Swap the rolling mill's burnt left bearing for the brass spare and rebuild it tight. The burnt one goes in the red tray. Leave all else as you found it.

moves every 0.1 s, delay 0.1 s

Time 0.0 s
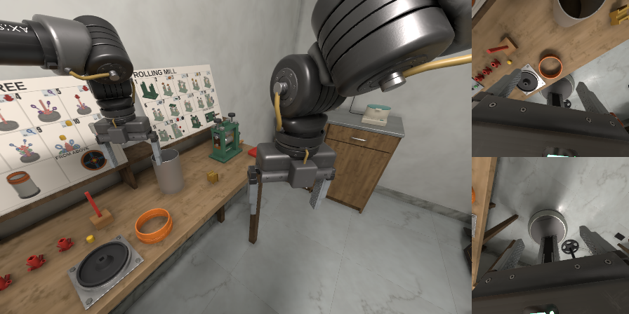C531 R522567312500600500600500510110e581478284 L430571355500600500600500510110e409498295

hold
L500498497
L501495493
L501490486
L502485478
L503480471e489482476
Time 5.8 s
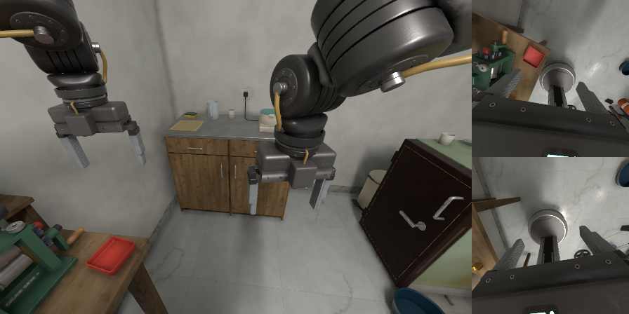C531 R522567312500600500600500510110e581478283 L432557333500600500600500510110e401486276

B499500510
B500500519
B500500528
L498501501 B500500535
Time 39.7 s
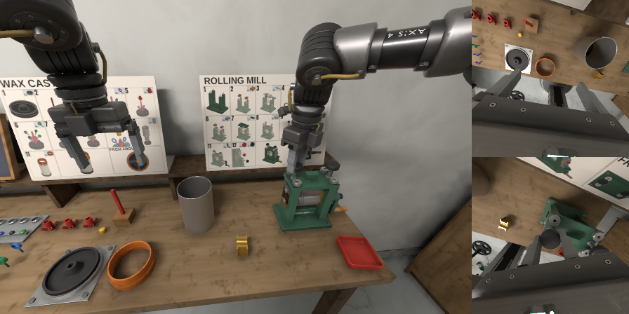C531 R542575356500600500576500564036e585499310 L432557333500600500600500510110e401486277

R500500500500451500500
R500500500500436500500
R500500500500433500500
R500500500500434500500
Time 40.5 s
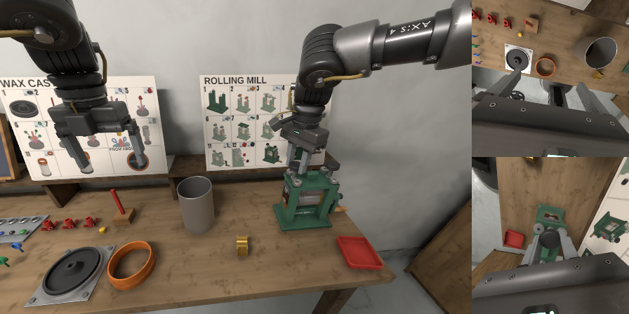C531 R542575356500600500439500579036e583495307 L432556333500600500600500510110e401486277

R500500500500434500500e500501502
R500500500500433500500
R500500500500434500500e500502502
R500500500500433500500
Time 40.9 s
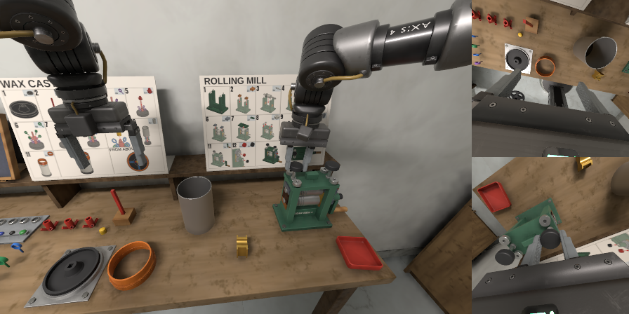C531 R542575356500600500400500502036e583495307 L432557333500600500600500510110e401486277

R500500500500433500500e500502502
R500500500500432500500
R500500500500432500500e500501501
R500500500500433500500e500501501
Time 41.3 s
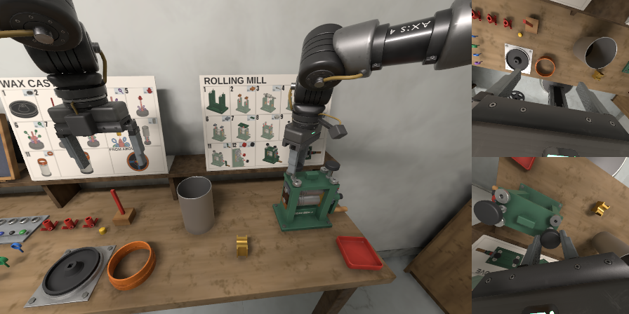C531 R542575356500600500437500423036e583495307 L432557333500600500600500510110e401486277

R500500500500434500500e501501501
R500500500500433500500e500499500
R500499500500433500500e499499500
R500498500500433500500
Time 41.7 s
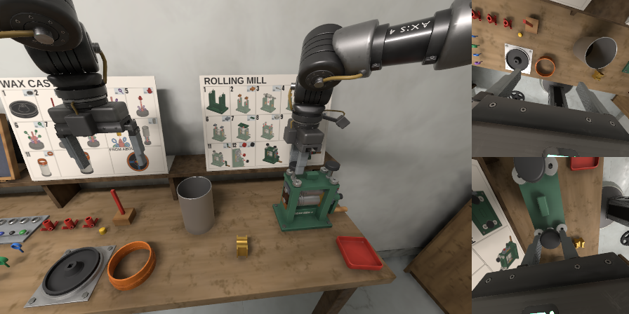C531 R542575356500600500520500402036e582495307 L432557333500600500600500510110e401486277

R500497500500437500500
R500497500500458500500
R499499499500481500500
hold
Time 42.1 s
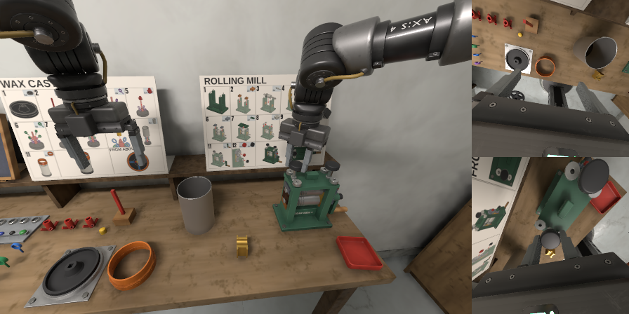C531 R542574356500600500579500439036e581493305 L432557333500600500600500510110e401486277

R500500500
hold
R500497500
R500494499
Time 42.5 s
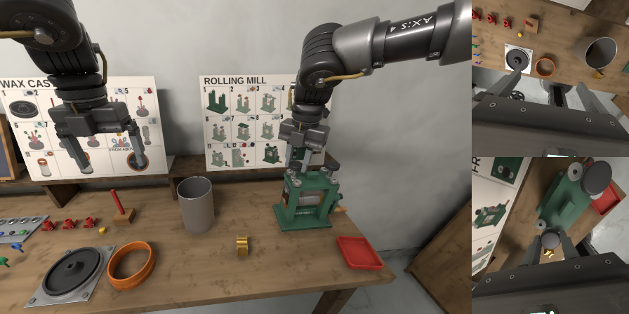C531 R542574356500600500580500440036e581493305 L432557333500600500600500510110e401486277

R500487499
R500479499
R497477500500501500500
R491480501499503500500
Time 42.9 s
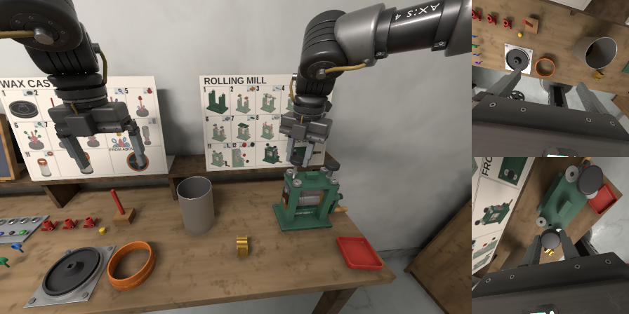C531 R542569356500600500580500440036e580491303 L432557333500600500600500510110e401486277

R484492501497508502500
R476506502496515504500
R468522503494525507500
R462532504492534510500
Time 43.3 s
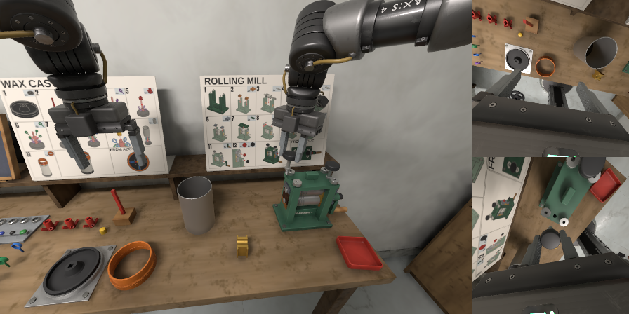C531 R533568356495600496566500425036e575493307 L432557333500600500600500510110e401486277

R458540505492540514500
R455545506494545517500
R454546507496547518500
R454546509499547519500
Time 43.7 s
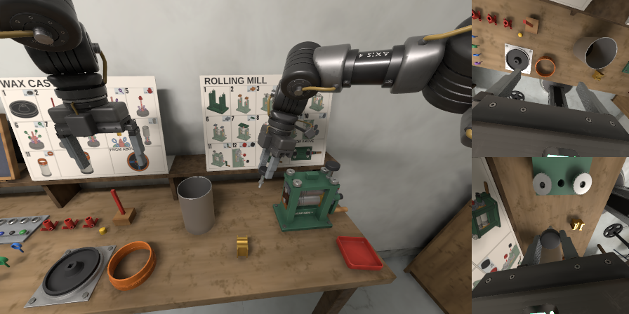C531 R518583358476597495523500403036e581506317 L432557333500600500600500510110e401486277

R456546510502546519500
R458545510504545519500e511547518
R464542509506541516500
R470537508506535513500
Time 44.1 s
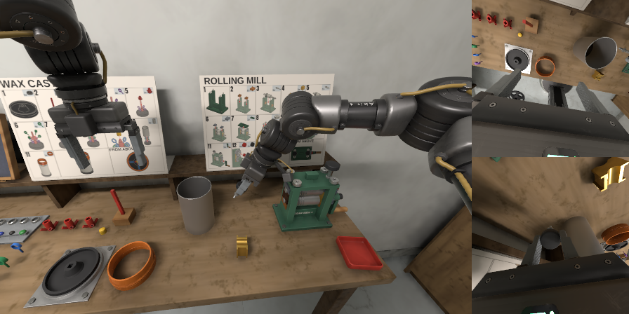C531 R501601362457588518463500407036e588526326 L432557333500600500600500510110e401486277

R478530506506524509500
R486524504504513505500
R492518501502506502500
R497512500
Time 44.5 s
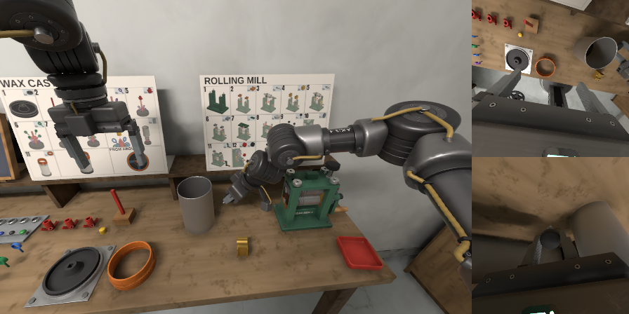C531 R494612365456582536438500422036e584537331 L432557333500600500600500510110e401486277

R502510498
R507511494
R510513492
R510516491
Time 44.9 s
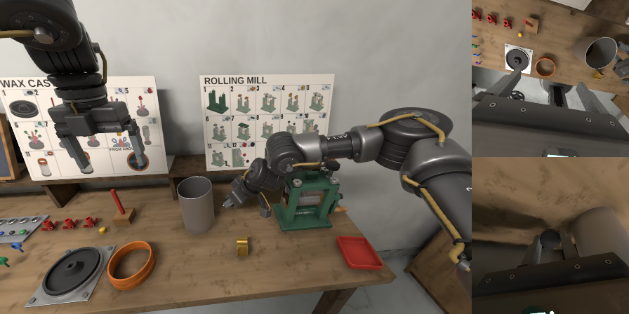C531 R495616363456582537436500423036e584540332 L432557333500600500600500510110e401486277

R508516494 L500500500
R505516496
R503513497
R502510498
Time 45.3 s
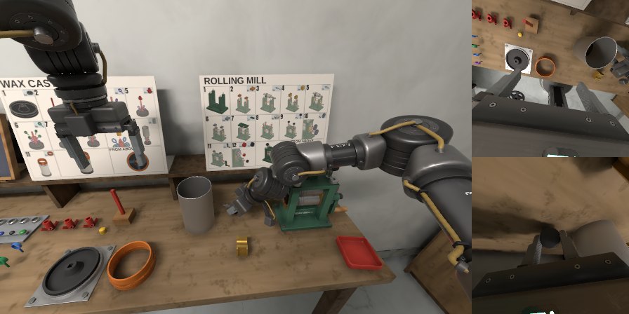C531 R497622361456582537437500423036e586544332 L432557333500600500600500510110e401486277

R502506499500500500512
R502504499
hold
hold
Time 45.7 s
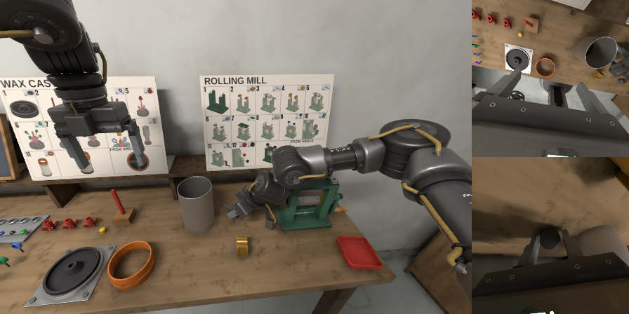C531 R498624361456582537436500423048e587546332 L432557333500600500600500510110e401486277

hold
hold
hold
hold
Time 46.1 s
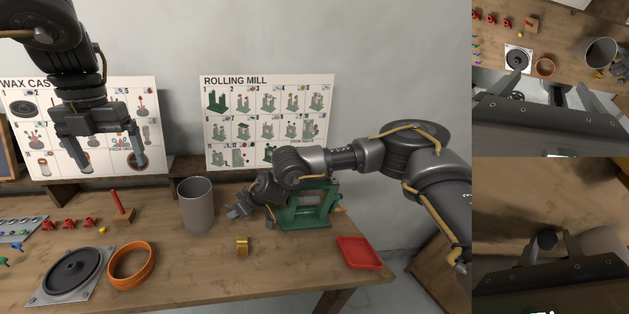C531 R498624361456582537436500423048e587546332 L432557333500600500600500510110e401486277

hold
R500500500
hold
R500499500
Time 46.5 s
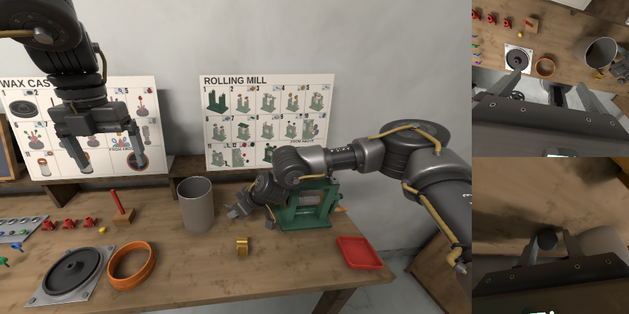C531 R498624361456582537437500423048e587546332 L432557333500600500600500510110e401486277

R500495500
R500490500
R500481500
R501473500500503499500e497477496
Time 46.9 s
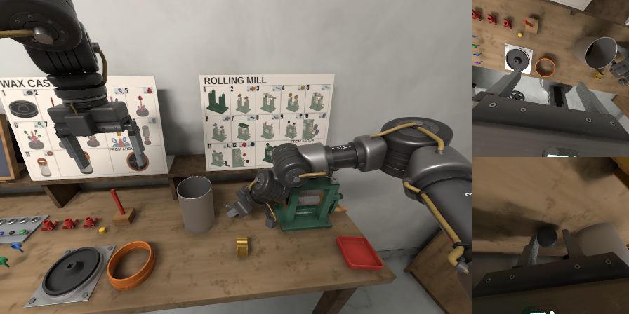C531 R498622361456582536437500423048e587545332 L432557333500600500600500510110e401486277

R504463501499511499500e489465494
R507459501497524498500e477456493
R513458503495540497500e460448490
R519460502493553496500e446445487
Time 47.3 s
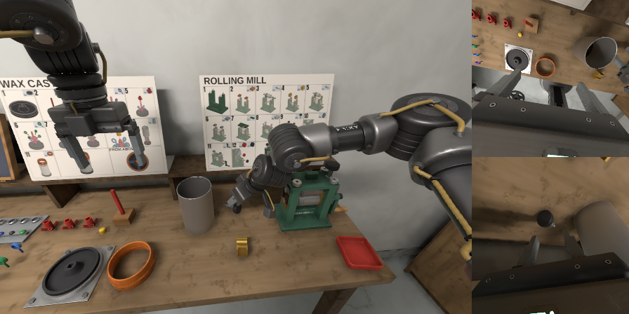C531 R500608361465583543422499437048e584533330 L432557333500600500600500510110e401486277

R525462501492561496500e439438477
R529464499491563497500e440434466
R532466498491563499500e449442462
R535467497492563501500e460458467
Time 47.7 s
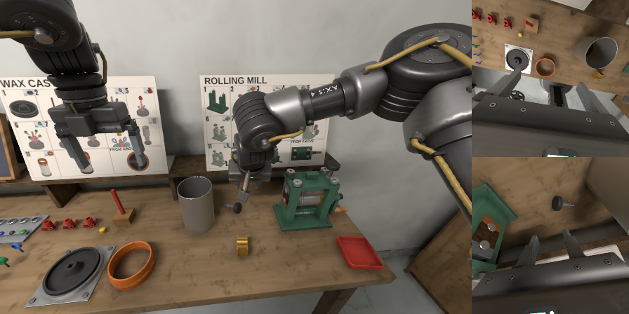C531 R511592361509590543402499521048e559505318 L432557333500600500600500510110e401486277

R536471496492562504500e474474476
R536474496493562505500e484483483
R536476495494562507500e493488488 L501500501
R535478495496561507500e500491492
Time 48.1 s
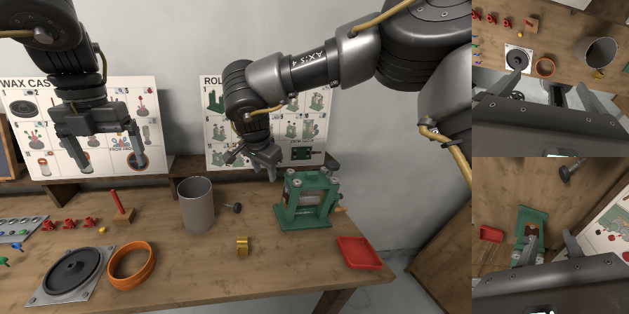C531 R523583360527594521441499581048e553498311 L432557333500600500600500510110e401486277

R536480495498562508500e512495496
R536481496499562508500e520496498
R536483497501561509500e529495497
R535484499503560508500e538495497
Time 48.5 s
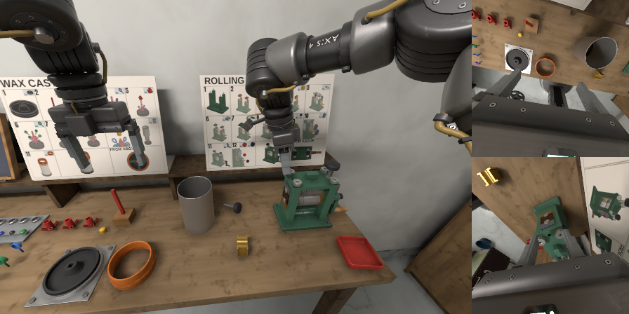C531 R537575358523597496520500598048e557495309 L432557333500600500600500510110e401486277

R536485499505561507500e546496495
R536486500506561506500e551498493
R538487501507561505500e552497488
R538488501508559504500e550498486
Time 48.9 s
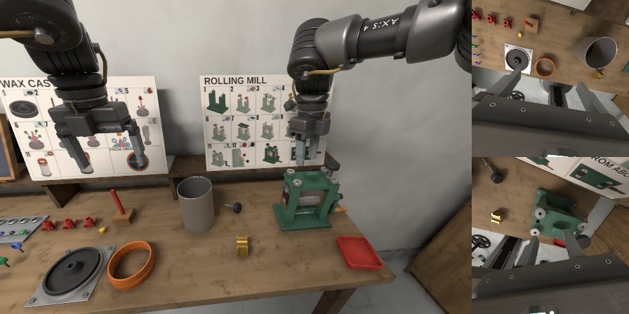C531 R551569358506599491586499552048e573494308 L432557333500600500600500510110e401486277

R538492501508554502500
R535497501507546500500
R529507502504532500500
R521516501502518500500
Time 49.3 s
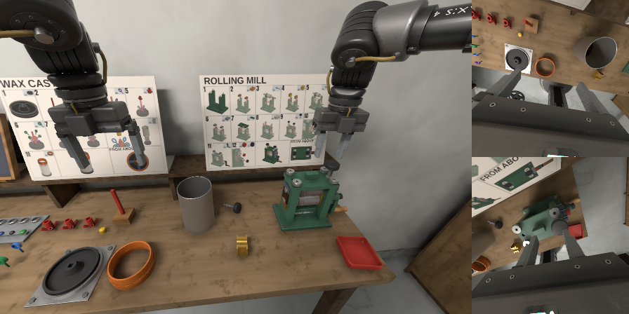C531 R565566359500600499599500486048e592494303 L432556333500600500600500510110e401486277

R511522501501508500500
R503521500
R500515500
R500509500500499499478
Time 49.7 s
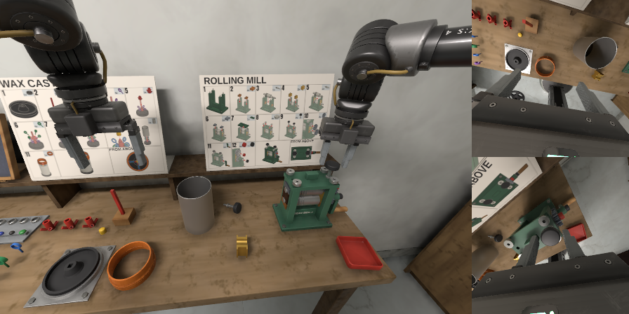C531 R569574359500600500597500475048e600499304 L432557333500600500600500510110e401486277

hold
hold
hold
hold
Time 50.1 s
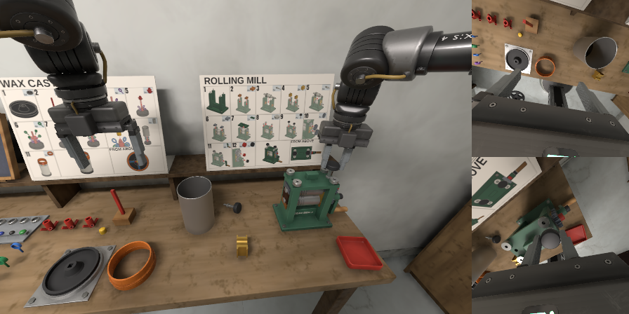C531 R569576359500600500597500475035e600500304 L432557333500600500600500510110e401486277

hold
R500500499500476500500e497494496
R500500499500451500500
R500500499499435500500
R500500499499434500500
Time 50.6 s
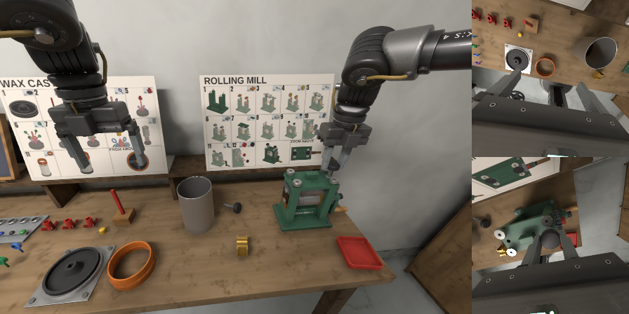C531 R569576359500600501599500515035e600499303 L432557333500600500600500510110e401486277

R500500499499433500500
R500500500500434500500e500500500
R501500500500434500500
R501500500499435500500e502503502
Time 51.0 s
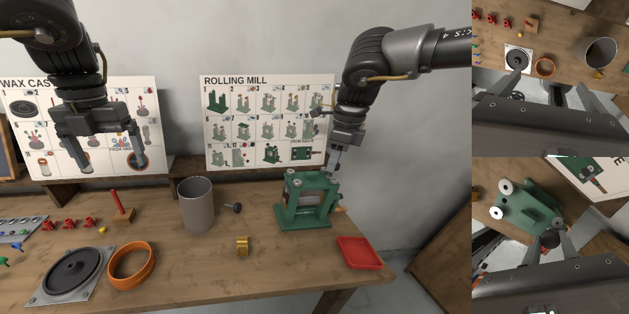C531 R569576359500600500550500587035e598497302 L432557333500600500600500510110e401486277

R501500500500435500500
R501500500500435500500e501501501
R501500500500434500500
R501500500500434500500e499501501
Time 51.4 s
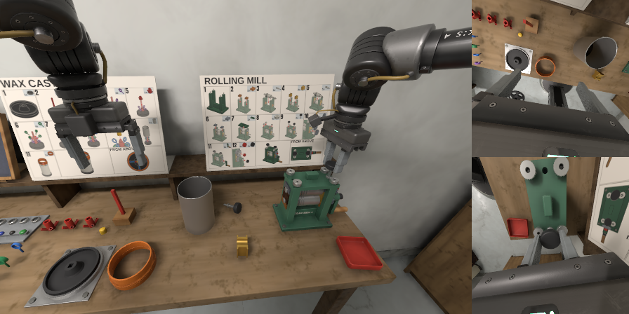C531 R569576359500600500466500594035e599497302 L432557333500600500600500510110e401486277

R501500501500434499500
R501500501500434499500e500502502
R501500501500434499500
R501500501500434499500e500501502
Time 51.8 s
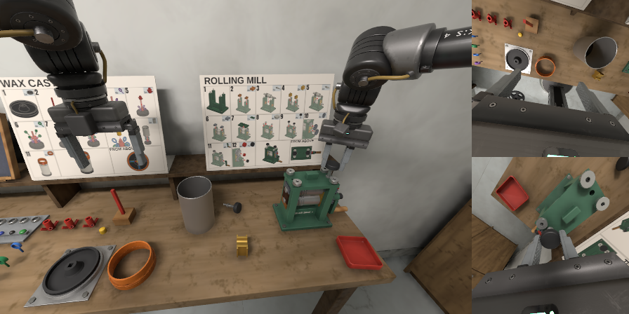C531 R569576359500600500402500522035e599497303 L432556333500600500600500510110e401486277

R500500501500434499500
R500500501500434499500e498500501 L500500500
R499500501500434500500
R499500501500434500500e500501501 L499500500
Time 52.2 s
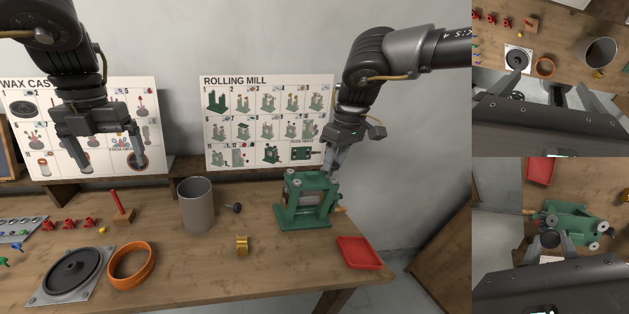C531 R569576359500600500415500447035e598497302 L432557333500600500600500510110e401486277

R499500501501434500500
R499500501500434500500e502502501
R499500501500434500500
R499500501500435500500e501502501
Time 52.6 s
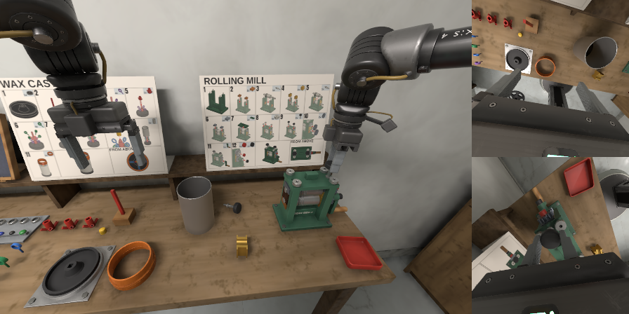C531 R569576359500600500487500401035e598497303 L432557333500600500600500510110e401486277

R499500501500434500500
R499500500500438501500
R499500500500458501500
hold
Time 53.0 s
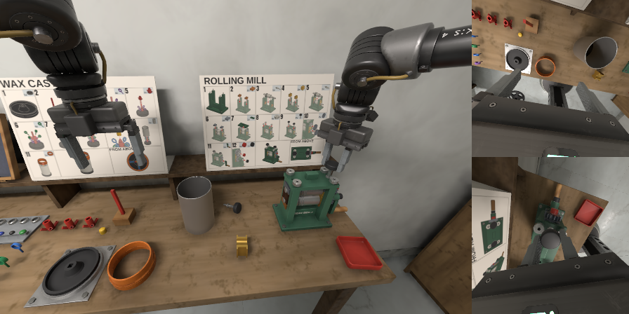C531 R569576359500600500565500424035e597496302 L432557333500600500600500510110e401486277

R499500500500496500500 L501500500
hold
L500500500
R499500500500500500513
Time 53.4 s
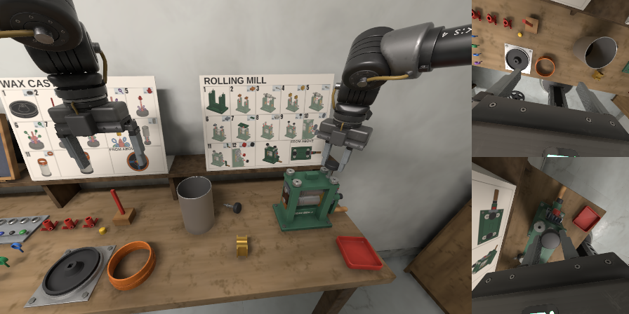C531 R569576359500600500571500430035e597496302 L432557333500600500600500510110e401486277

hold
hold
hold
hold
hold
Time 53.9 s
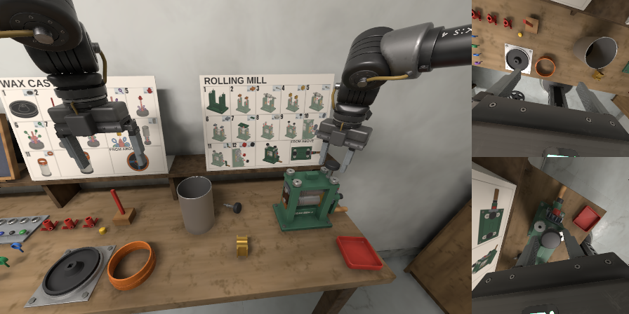C531 R569576359500600500571500430048e597496302 L432557333500600500600500510110e401486277

R501500499500514500500
R501500500500538500500
R500500500500557500500
R500501500500566500500
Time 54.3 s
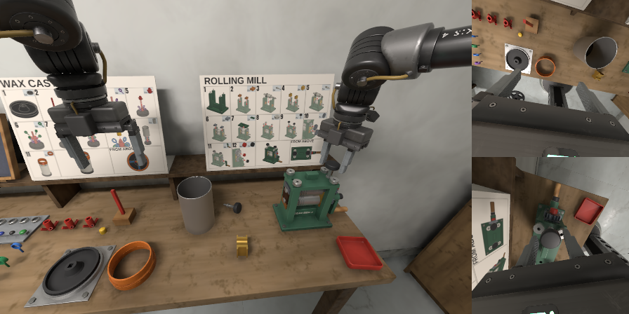C531 R569576359500600500546500411048e598496302 L432557333500600500600500510110e401486277

R500500500500566500500
R500500500501566500500e505506503
R500500499501566500500e502501500
R500500499500567500500e500499499
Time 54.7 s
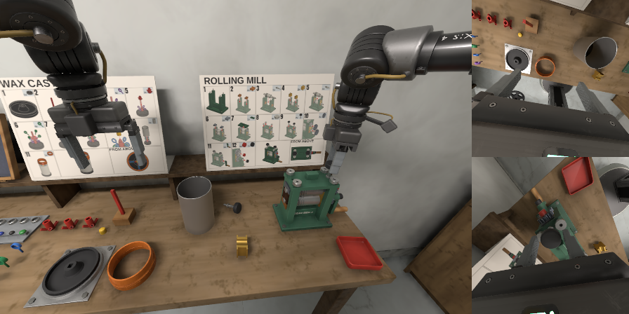C531 R569576359500600500461500408048e600500304 L432557333500600500600500510110e401486277

R500499500500568500500e499499500
R500499500500567500500
R500500500500567500500e500500500
R500501500500567500500e500500500
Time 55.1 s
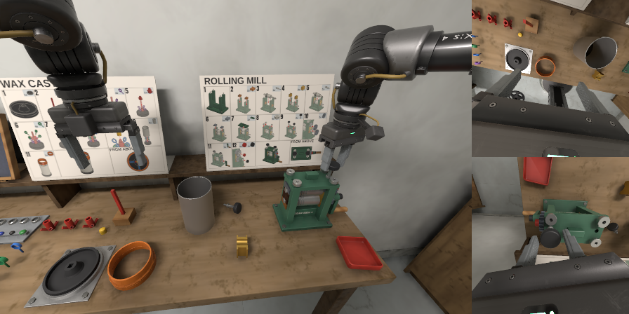C531 R569576359500600500403500474048e601500305 L432557333500600500600500510110e401486277

R500500500500567500500e497497498
R499500499500567500500
R500500500500566500500e499499499
R500500500500566500500
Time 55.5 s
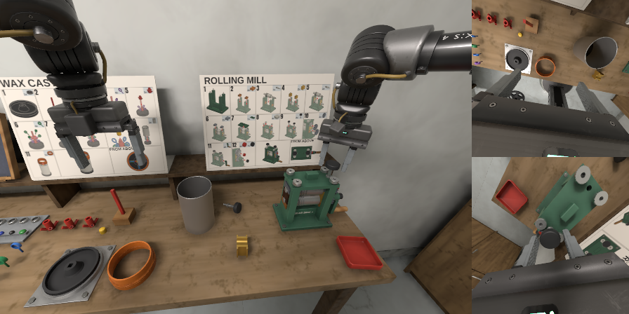C531 R569576359500600500420500560048e601500304 L432556333500600500600500510110e401486277

R500499500500567499500e498497499
R500500499500568500500e500499500
R500500500500567500500e499498499
R500500500500567500500e501501500
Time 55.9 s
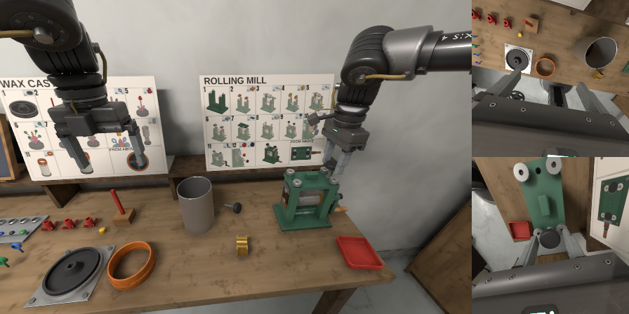C531 R569576359500600500497500600048e600500304 L432557333500600500600500510110e401486277

R500499500500566500500e499499500
R500500500500566500500e500500500
R500500500500553500478
R500500500500530500500
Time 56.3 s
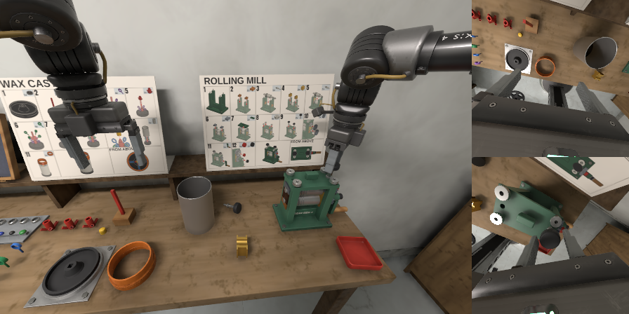C531 R569576359500600500575500566048e600500304 L432557333500600500600500510110e401486277

hold
hold
R500500500500486500500
R500500500500462500500e496493495
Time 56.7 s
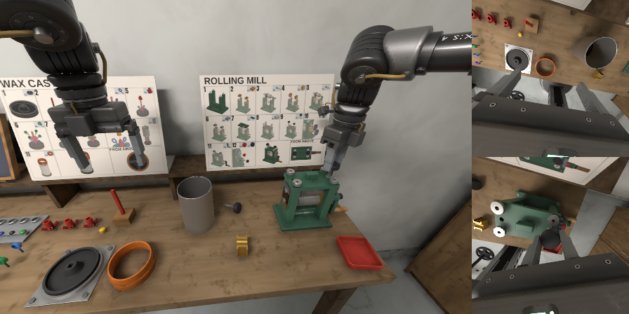C531 R569576359500600500584500553036e601501305 L432557333500600500600500510110e401486277

R500500500500443500500
R501500500500434500500
R501500500500433500500
R501500500500433500500
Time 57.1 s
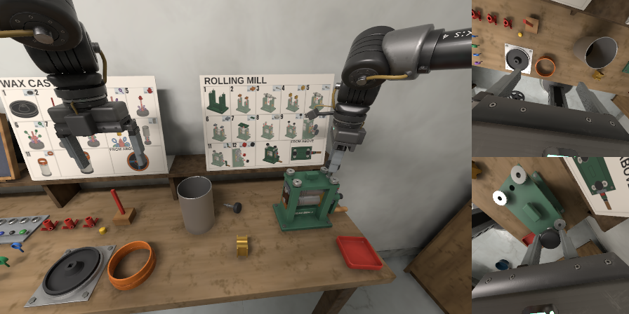C531 R569576359500600500515500599036e599497303 L432557333500600500600500510110e401486277

R501500500500434500500e500500500
R501500500500434500500
R501500500500433500500e501502502
R501500501500433500500
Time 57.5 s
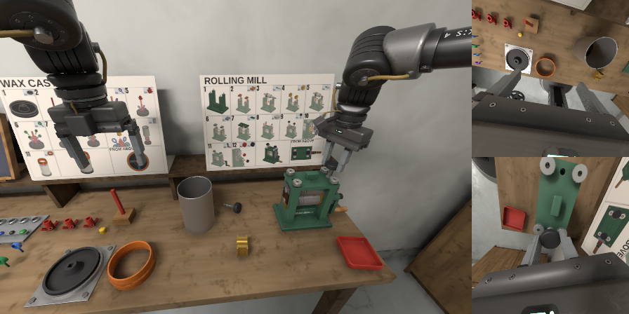C531 R569576359500600500441500581036e599497302 L432557333500600500600500510110e401486277

R501500501500433500500e500501502
R500500501500433499500
R500500501500433500500e501501501
R500500501500433500500
